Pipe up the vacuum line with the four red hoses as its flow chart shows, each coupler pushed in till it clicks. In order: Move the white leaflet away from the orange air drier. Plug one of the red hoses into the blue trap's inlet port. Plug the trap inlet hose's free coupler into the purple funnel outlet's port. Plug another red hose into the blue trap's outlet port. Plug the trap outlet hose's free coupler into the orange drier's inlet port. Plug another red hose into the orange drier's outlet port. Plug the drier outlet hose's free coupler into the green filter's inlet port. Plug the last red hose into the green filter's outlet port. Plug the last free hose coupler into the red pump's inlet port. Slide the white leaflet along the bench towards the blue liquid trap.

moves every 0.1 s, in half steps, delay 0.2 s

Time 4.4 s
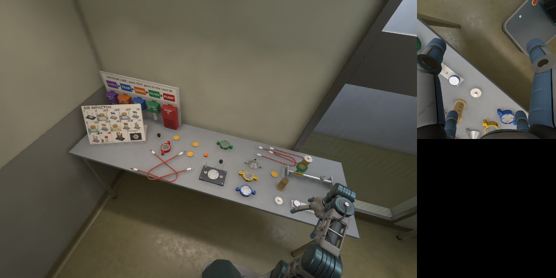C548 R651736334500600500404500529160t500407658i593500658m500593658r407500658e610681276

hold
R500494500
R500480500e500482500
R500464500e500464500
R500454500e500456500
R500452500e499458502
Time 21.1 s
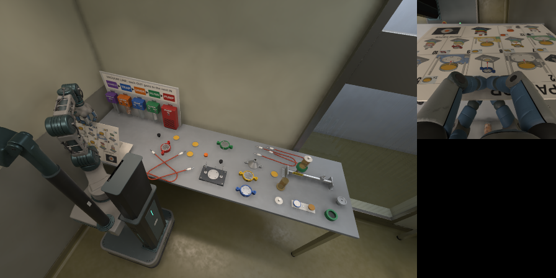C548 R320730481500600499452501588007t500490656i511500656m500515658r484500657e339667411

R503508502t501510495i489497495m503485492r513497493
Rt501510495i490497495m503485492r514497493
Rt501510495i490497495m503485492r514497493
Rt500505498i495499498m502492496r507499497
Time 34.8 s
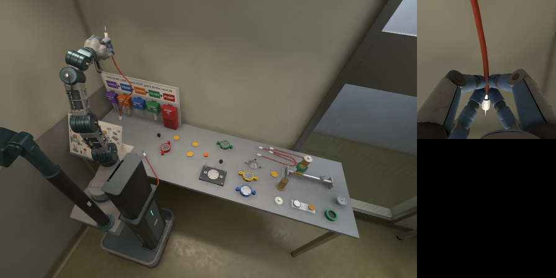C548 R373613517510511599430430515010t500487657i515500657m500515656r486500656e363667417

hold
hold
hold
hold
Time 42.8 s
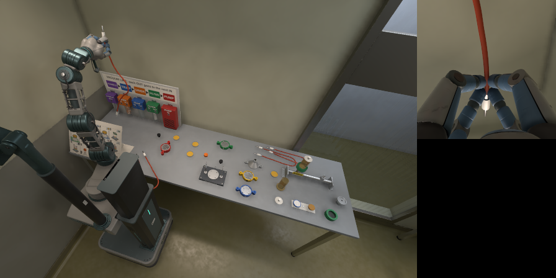C548 R369613519510511599430430515010t500487657i515500657m500515656r486500656e358667419

B509500499
B509500499
B508500499
B507500499
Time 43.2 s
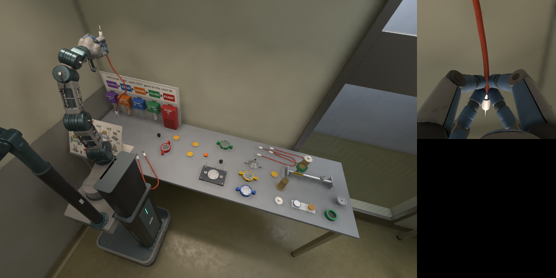C548 R365613520511511599430430515010t500487657i515500657m500515656r486500656e354667420

B506500500
B505500500
hold
B501500500
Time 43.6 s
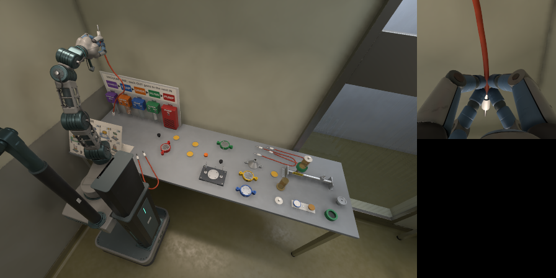C548 R362613521511511599430430515010t500487657i515500657m500515656r486500656e351667421

B506500500
B519500499
B534500497
B546500496
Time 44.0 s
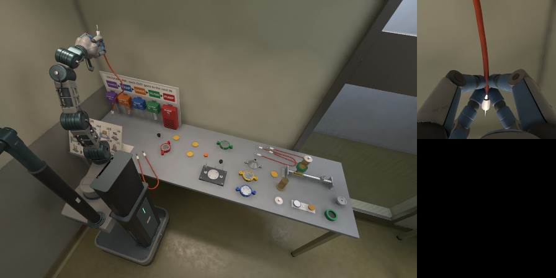C548 R361612521511511599431430515010t500487657i515500657m500515656r486500656e350667421

B551500496
B548500496
B539500496
B525500497
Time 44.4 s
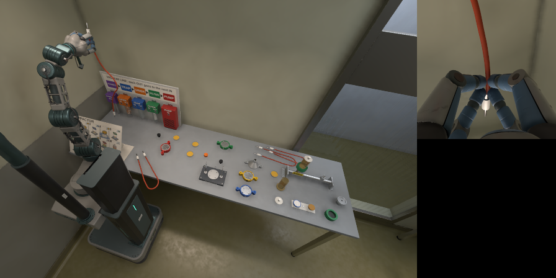C548 R343613526511511599430430516010t500487657i515500657m500515656r486500656e332667426

B510500499
hold
hold
hold
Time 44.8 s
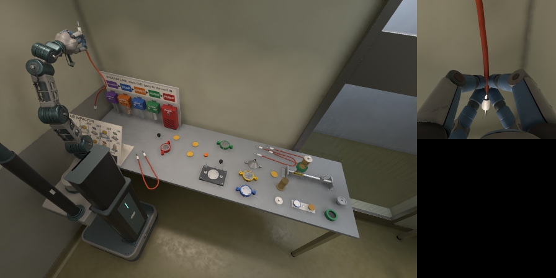C548 R333613530513511599430430516010t500487657i515500657m500515656r486500656e321667430

hold
hold
hold
hold
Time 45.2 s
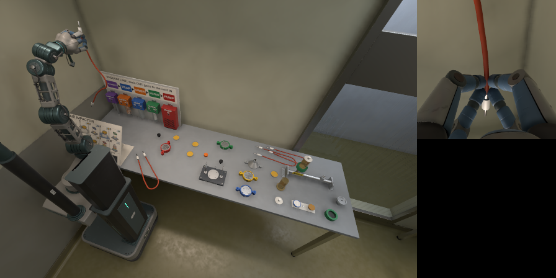C548 R333613530512511599431430516010t500487657i515500657m500515656r486500656e321667430

R495534511494500501500
R491572523489502502500
R489598529486502502500
R488610531483502503500
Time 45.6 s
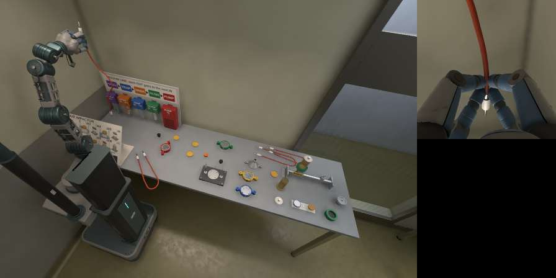C548 R333615531512512598431430517010t500487657i515500657m500515656r486500656e322667428

R495616528480502503500
R497618525479504502500
R501620520476504503500
R506620512474504506500
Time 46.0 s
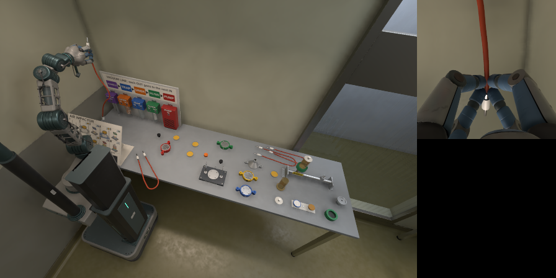C548 R331638537514524596432431526010t500487657i515500657m500515656r486500656e324669420

R518616498471504506500e519502494
R526614487468504507500e521500495
R536610476465504507500e521500495
R541606470463502508500e525500496
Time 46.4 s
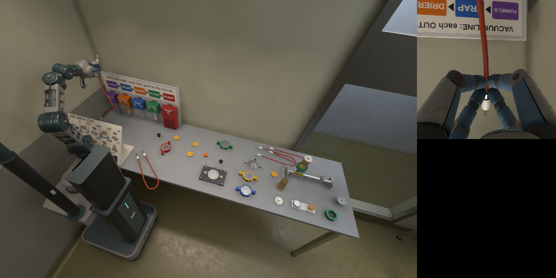C548 R333665539516541590436435541010t500487657i515500657m500515656r486500656e327669418

R546604469461498507500
R548606473461496507500
R549606476461492507500
R549606478463490508500
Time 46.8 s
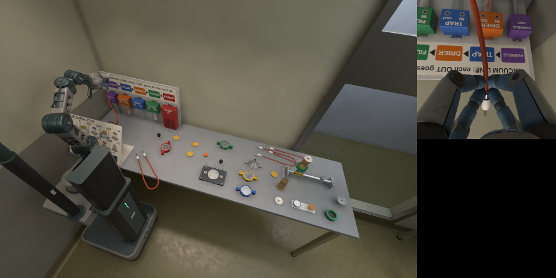C548 R341689534515564576439446558010t500487657i515500657m500515656r486500656e332669416

R547608482461490507500
R542610488461492507500
R535614495461498507500
R530614499459506506500
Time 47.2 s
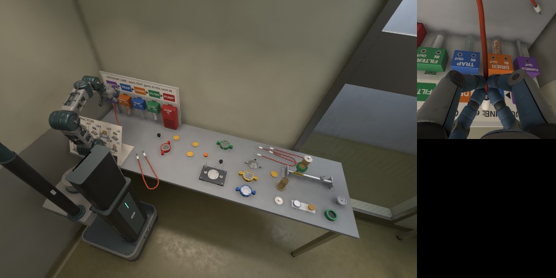C548 R351710529508581558438459566010t500487657i515500657m500515656r486500656e339668422

R522614503461512507500
R514610508463518508500
R510592507468520507500
R504566508478516504500
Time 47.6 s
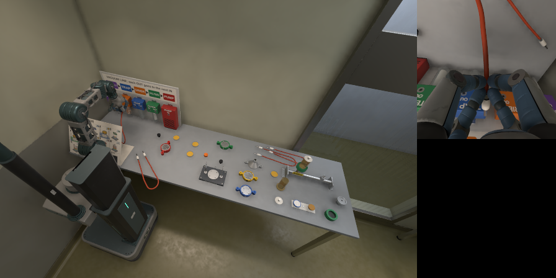C548 R358738528504596528441480578010t500487657i515500657m500515656r486500656e342667439

R499536504489510502500t500522486i468500478m500471480r528500480e510512534
Rt500516491i476500485m500478487r520500487
Rt500511494i483500491m500486492r513500493
hold
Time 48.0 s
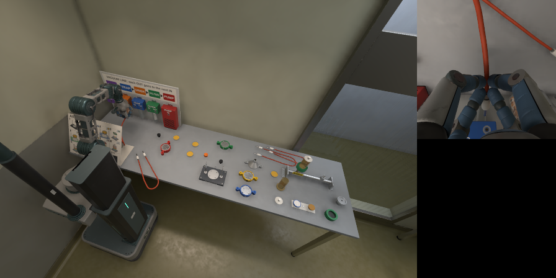C548 R359753529503599510450492586010t500487657i515500657m500515656r486500656e344671453

hold
hold
hold
R501498498
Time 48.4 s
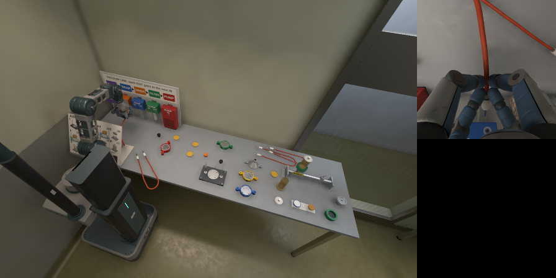C548 R359754529503599510451493587010t500487657i515500657m500515656r486500656e345671453

hold
hold
R500500500
hold
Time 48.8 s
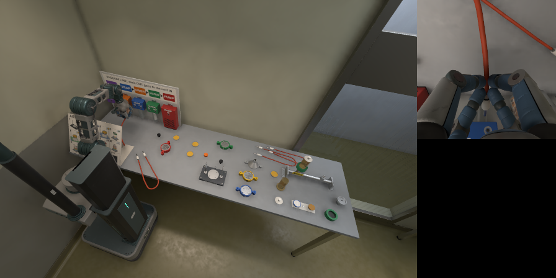C548 R360753528503599510451492587010t500487657i515500657m500515656r486500656e345671453

R502500511503498500500
R507500532506494499500
R511502547507492497500
R512502550507492497500
R508500540506494499500
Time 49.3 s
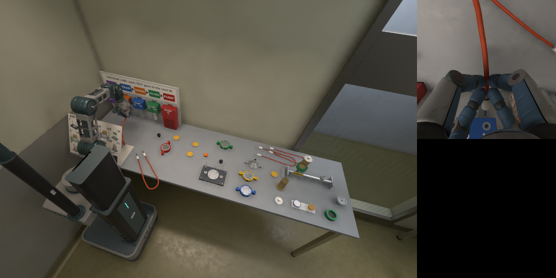C548 R361753533503599513449491585010t500487657i515500657m500515656r486500656e345671455

R508498527
R507500522
R506500519
R504500515
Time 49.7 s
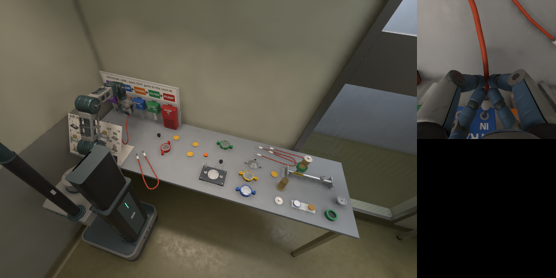C548 R363754541503599515446489583010t500487657i515500657m500515656r486500656e346674461

hold
Rt500514492i480500488m500482490r517500490
Rt500516491i476500486m500479488r520500488
Rt500518489i473500483m500476485r523500485
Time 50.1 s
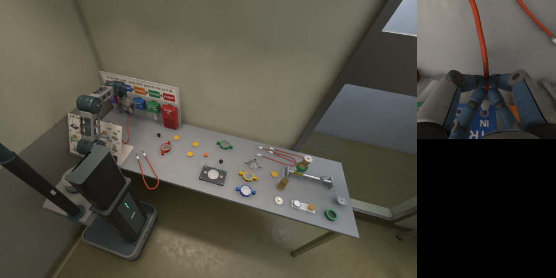C548 R363754543503599515446489583010t500487657i515500657m500515656r486500656e346676464

R505500511t500522487i468500479m500471481r528500481
R507500525t500524485i465500475m500468477r531500478
R512498535
R511500537503500500500
R512500542
R511502537
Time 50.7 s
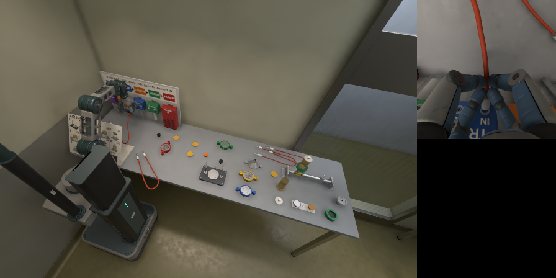C548 R364754545503599514446490583010t500487657i515500657m500515656r486500656e347678467

R511500532504502498500
R511502532
R509502526
R505502513
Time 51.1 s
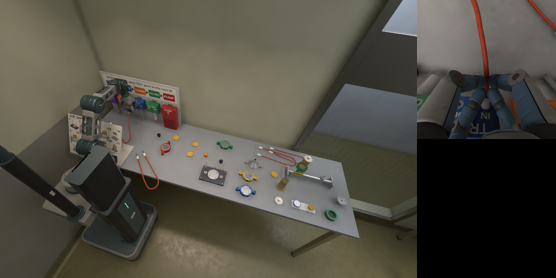C548 R365753549503599514446490584009t500487657i515500657m500515656r486500656e347680471

R502502504
R499502494
R500502490503500500500
R499502492
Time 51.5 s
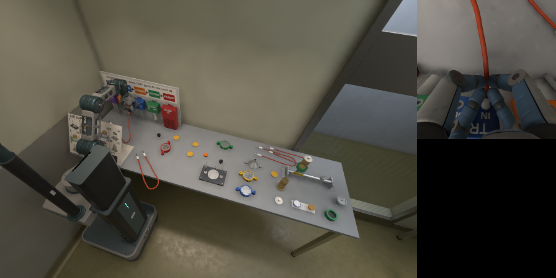C548 R365753548504599515446489584010t500487657i515500657m500515656r486500656e347679469

Rt500521487i468500479m500471481r528500481
Rt500522486i467500477m500470479r529500480
Rt500524485i466500475m500468478r531500478
R500500500t500520487i470500479m500472481r527500481
R500500503500500500500t500505494i487500490m500488492r511500492
R502498504t500488500i508500499m500509500r490500500
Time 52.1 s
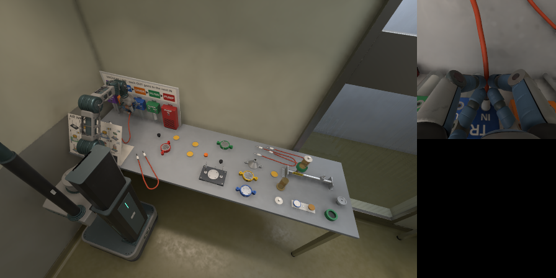C548 R364754547504598517446488583009t500487657i515500657m500515656r486500656e347677467

R502496501501500498500t500482501i516500501m500516502r483500502
R500488497t500480502i519500502m500519503r480500503
R497480490t500486502i516500502m500516503r483500503
R495472487t500496501i506500501m500506501r494500501
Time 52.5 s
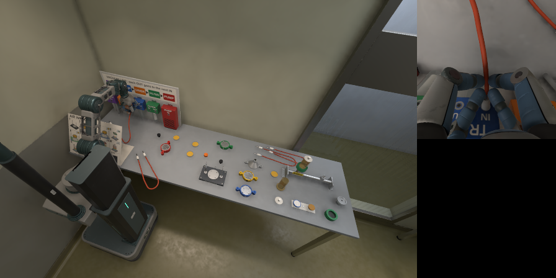C548 R365753548504598517446488583022t500479656i520500656m500520655r481500655e347677467

R494466481t500501500i500500501m500501500
R477462477500498500500i498500500m500498500r502500500
R446466476499494502500
R415476475496482502500
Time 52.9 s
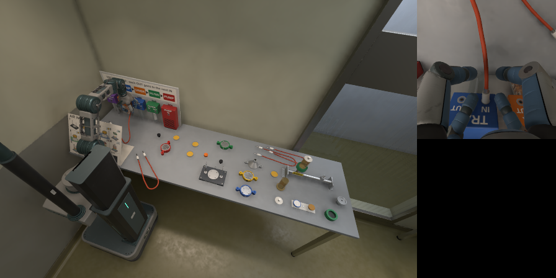C548 R364749546505598517446488583048t500466658i534500658m500533658r466500657e345675463

R396486474494466501500e472486473
R395498472493452500500
R401510474493444500500
R406524480490438500500
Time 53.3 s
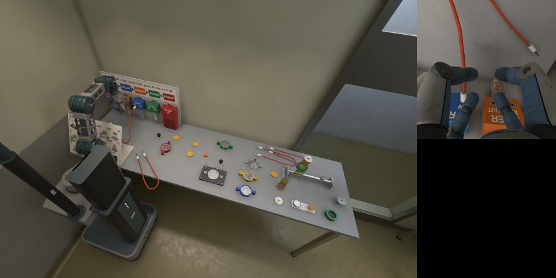C548 R347742539502599516435489575045t500468657i532500658m500532658r468500657e340672457

R414534483491436499500
R428554488491440499500
R440580495492446497500
R458598504494456498500
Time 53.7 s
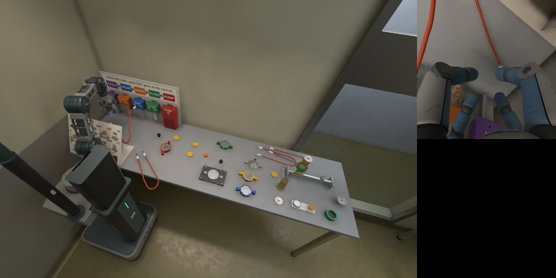C548 R329746535497599510411493545045t500468657i532500658m500532658r468500657e334671457

R479604512497470498500
R497594515498484499500
R507576515500494500500
R509548511
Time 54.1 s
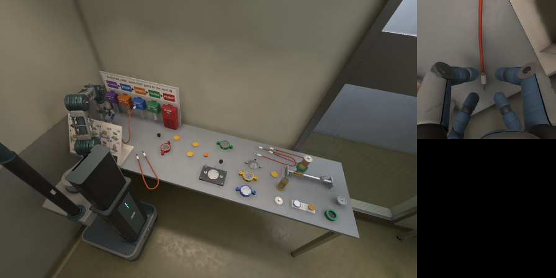C548 R318766534497600504400496508045t500468657i532500658m500532658r468500657e330675465

R507520505503500500500
hold
hold
hold
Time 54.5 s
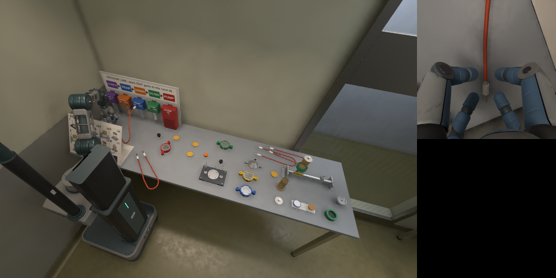C548 R319778537497600503400497505045t500468657i532500658m500532658r468500657e330679471

R495524507
R491546513
R490552515498500499500
R491546509
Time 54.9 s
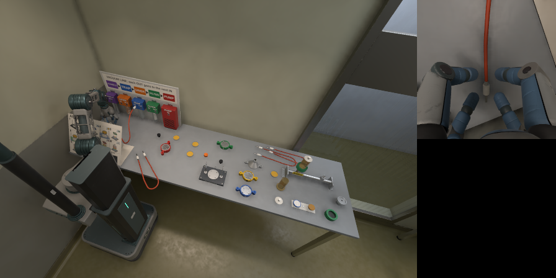C548 R318779537497600504400497505045t500468657i532500658m500532658r468500657e330679472

R495534504500500500500e503520517
R500526500e506514509
R503520500
R500514500
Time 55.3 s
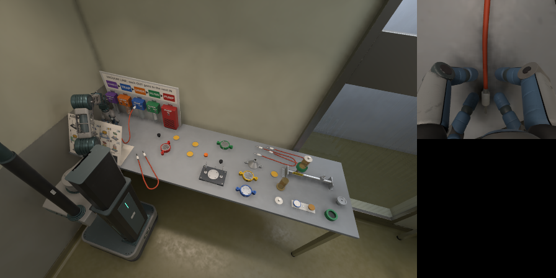C548 R316789539497600503400497505045t500468657i532500658m500532658r468500657e328684478

R498508499
hold
hold
Rt500504500i496500500m500494500r505500500
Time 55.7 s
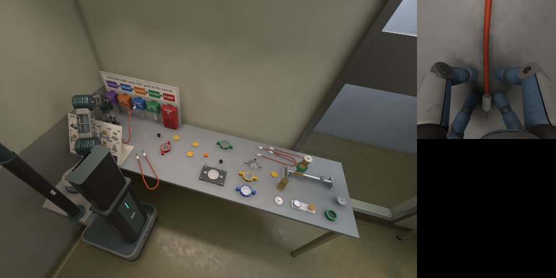C548 R317792539497600503400497505045t500468657i532500657m500532658r468500657e328686479

hold
Rt500504500r505500500
R499508502t500504501i496500501m500494500r505500500
Ri496500501m500494500r505500500
Rt500504500m500494500r505500500
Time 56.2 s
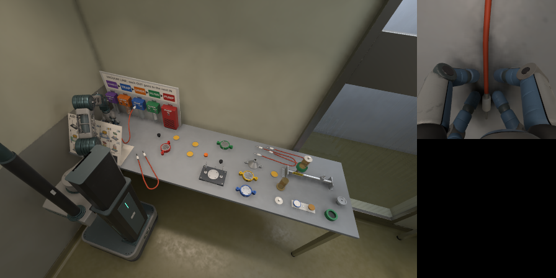C548 R317792539498600503400497505036t500472657i529500657m500527658r473500657e328686479

Rt500505500i495500500m500494500r505500500
Rt500505500i495500500m500494500r505500500
Rt500505500i495500500m500494500r505500500
Rt500505500i495500500m500494500r505500500
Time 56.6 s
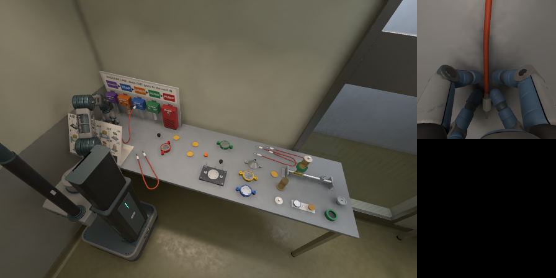C548 R317792539498600503400498505025t500476657i525500657m500520658r478500657e328686479

Rt500505500i496500500m500499499r505500500
Rt500505500i496500500r500500499
Rt500505500i496500500m500500499r500500499
Rt500505500i496500500
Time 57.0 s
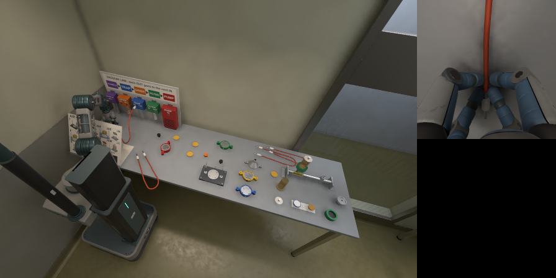C548 R317792539497600503400497505015t500482657i519500657m500516658r482500658e328686479

Rt500505500i496500500
Rt500501500i495500500
Rt500500499i494500499
Ri493500499
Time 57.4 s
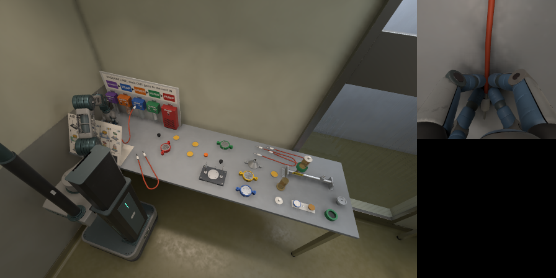C548 R317792539498600503400497505013t500485658i517500658m500517658r481500657e328686479

Rt500511495i486500492m500487493r513500494
Rt500520489i473500483m500474484r525500485
Rt500526484i464500473m500466475r534500476
Rm500467476r531500478
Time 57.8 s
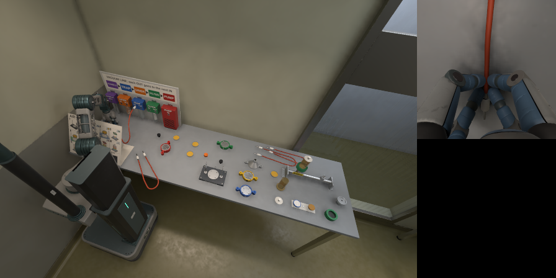C548 R317792539498600503400497505011t500485658i515500658m500515657r483500657e328686479

R497504500
R499498502
R500488500
R501476498
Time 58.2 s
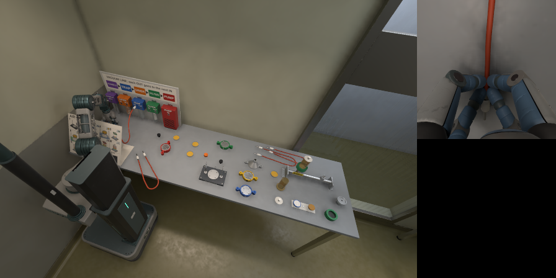C548 R317792539497600503400497505009t500486657i514500658m500514656r487500655e328686479

R498460496500502500500t500521488i471500481m500474483r523500485
R492448494500506500500t500515492i479500487m500482489r515500491
R483430493500516500500t500513494i483500490m500485492r512500493
R476414496502530501500
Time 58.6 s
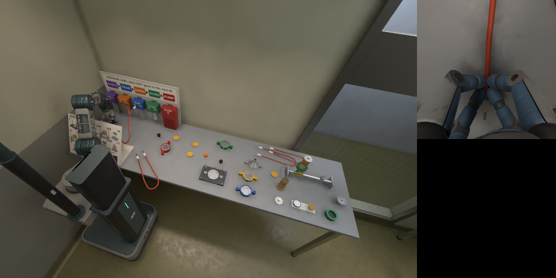C548 R317787539497600503400497505009t500486657i514500658m500514656r486500655e328683477

R474412502502546501500t500514493i481500489m500483491r514500492
R475424507502556501500t500517491i477500486m500480488r517500490
R475440512503560502500t500519489i474500483m500476485r521500487
R478452514503560502500t500521487i471500480m500473482r524500484
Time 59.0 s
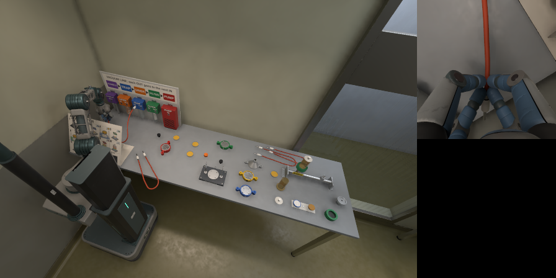C548 R312770538497600505404496527009t500486658i515500658m500514656r486500655e326677469

R480458515503560500500t500523486i468500477m500470480r527500482
R481466516503560500500t500525484i465500474m500467477r530500479
R482472515503554500500
R486478512503542500500
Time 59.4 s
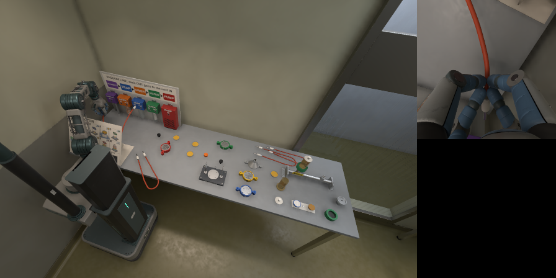C548 R308758541499600508425494566009t500486657i515500658m500514656r486500655e322675467

R491488509503528500500t500523486i468500477m500470479r527500481
Rt500518490i475500484m500478486r519500488
Rt500513494i483500490m500485492r512500493
R502500501500500500500t500514493i481500489m500483491r514500492
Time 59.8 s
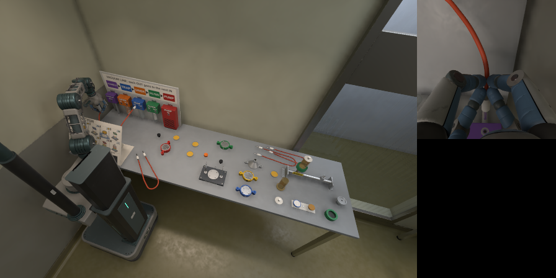C548 R305754544503599510450493586009t500486657i514500658m500514656r487500655e317676468

Rt500516491i477500486m500480488r517500490
Rt500519489i474500483m500476485r521500487
Rt500521487i471500480m500473482r524500484
R500498503t500524485i466500476m500469478r528500480
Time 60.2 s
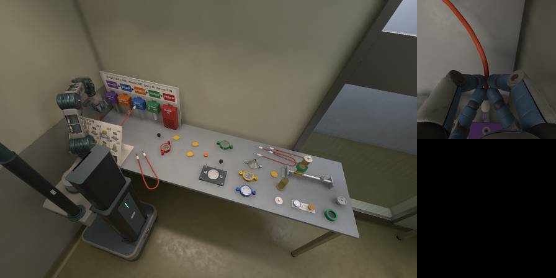C548 R305754544503599510451492587009t500486658i515500658m500514656r486500655e317676468

R505498521497498500500t500525484i465500474m500467477r530500479
R511500540
R513502548497498500500
R513500544497498500500
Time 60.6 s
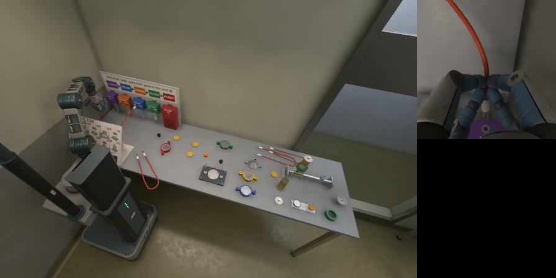C548 R306753547502600509450493586009t500486658i514500658m500514656r487500655e317677470

R510498534
R507500525
R503500520
R506498516t500521488i471500481m500474483r523500485
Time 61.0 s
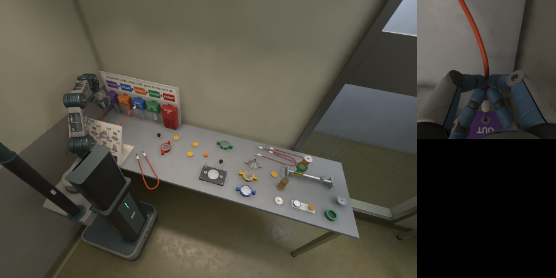C548 R308753555502600507449495586009t500486658i514500658m500514656r487500655e316683479

R505498511t500515492i479500487m500482489r515500491
Rt500513494i483500490m500485492r512500494
Rt500515492i479500487m500482489r515500491
R502500504t500518490i475500484m500478486r519500488
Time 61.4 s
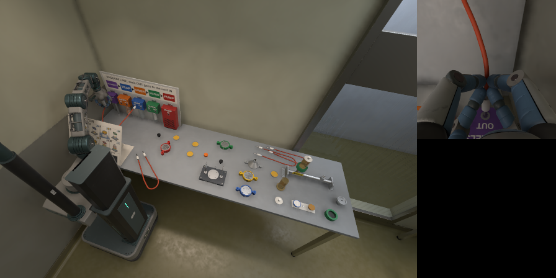C548 R309753558502600507449495586009t500486658i515500658m500514656r487500655e316686482

Rt500520489i472500482m500475484r522500486
Rt500522487i469500479m500472481r525500483
Rt500524485i466500476m500469478r528500480
Rt500525484i465500474m500467477r530500479
R505500513
R510498527
R512498535
R511500537
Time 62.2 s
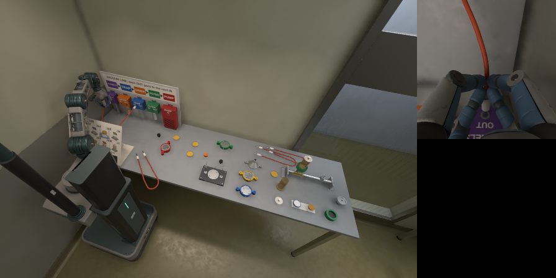C548 R309753559502600507449495586009t500486658i514500658m500514656r487500655e316687483

R513500541
R514504539e480536525
R509504526504500501500e484518516
R507504525e497506505
